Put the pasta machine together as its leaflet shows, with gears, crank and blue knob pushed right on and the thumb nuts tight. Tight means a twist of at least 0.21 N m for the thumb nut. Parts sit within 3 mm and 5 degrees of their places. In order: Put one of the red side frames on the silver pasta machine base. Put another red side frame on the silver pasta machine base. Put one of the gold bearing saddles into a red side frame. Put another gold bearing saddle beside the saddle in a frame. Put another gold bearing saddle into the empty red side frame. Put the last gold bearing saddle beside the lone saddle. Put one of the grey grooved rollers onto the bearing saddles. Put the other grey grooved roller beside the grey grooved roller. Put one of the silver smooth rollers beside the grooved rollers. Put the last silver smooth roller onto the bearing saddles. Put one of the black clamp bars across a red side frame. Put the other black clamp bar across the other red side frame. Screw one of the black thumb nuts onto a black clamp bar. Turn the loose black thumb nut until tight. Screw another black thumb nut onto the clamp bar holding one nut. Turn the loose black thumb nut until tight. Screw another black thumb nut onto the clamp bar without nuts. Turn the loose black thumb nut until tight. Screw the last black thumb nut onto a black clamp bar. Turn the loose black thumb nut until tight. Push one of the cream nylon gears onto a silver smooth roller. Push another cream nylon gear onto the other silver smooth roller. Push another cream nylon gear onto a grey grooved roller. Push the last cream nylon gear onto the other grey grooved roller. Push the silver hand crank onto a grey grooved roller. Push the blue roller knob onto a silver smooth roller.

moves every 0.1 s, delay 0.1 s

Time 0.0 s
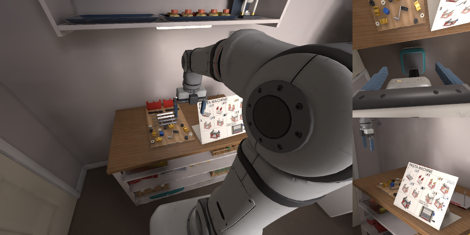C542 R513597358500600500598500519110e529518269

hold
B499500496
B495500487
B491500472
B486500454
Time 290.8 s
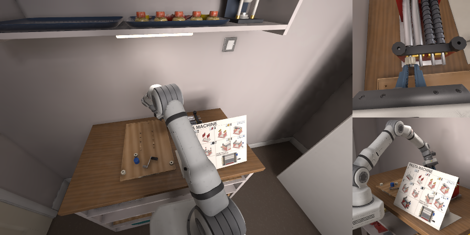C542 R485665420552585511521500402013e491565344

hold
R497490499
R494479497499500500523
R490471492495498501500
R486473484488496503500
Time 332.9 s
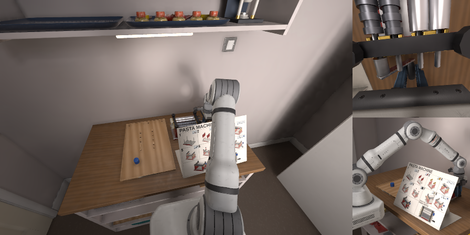C542 R552678423498600500480500598018e542563350

R503505484
R503503484
R503502484
R502501490
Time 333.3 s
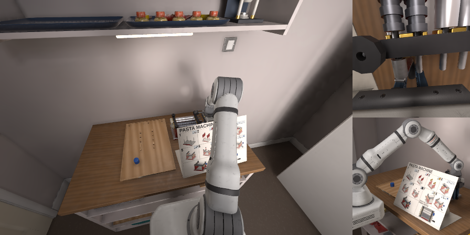C542 R554680416498600500480500598018e543559348

hold
hold
R500499500500500500511
hold
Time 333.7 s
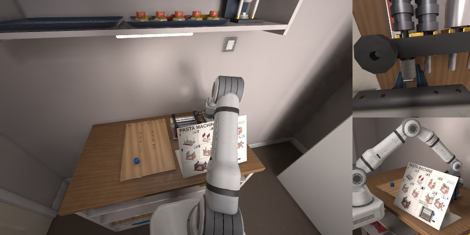C542 R554680415498600500480500598018e543559347

hold
hold
R500498500
R500487501
R500473503
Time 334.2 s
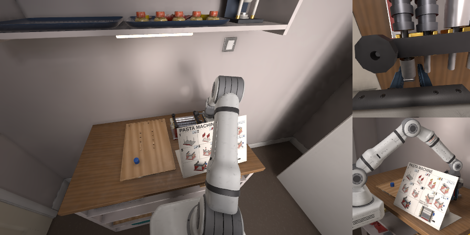C542 R554680415498600500480500598029e543559347

R500463508500500501500
R499463512
R497473510
R494484505
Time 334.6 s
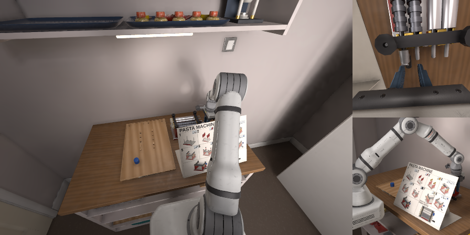C542 R554668418497600500480499598029e543554344

R492493501
R491498499
R494500499
hold
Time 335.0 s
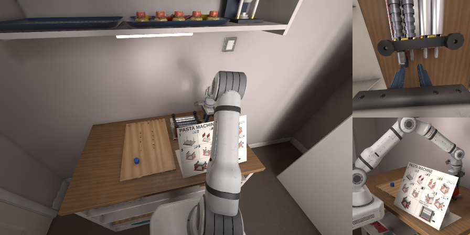C542 R550663419497600500480500598029e541552343

hold
R507490501500501500500
R513480501500502500518
R508474497501503499500
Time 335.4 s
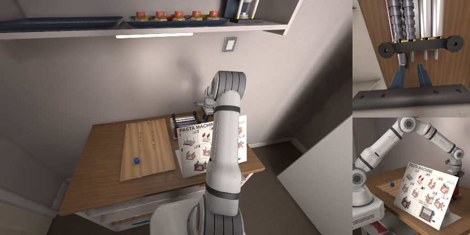C542 R551662419497600500481500598029e541552342

R495475490500502498500
R476477482497501497500
R463480476495500497500
R456486471493500496500
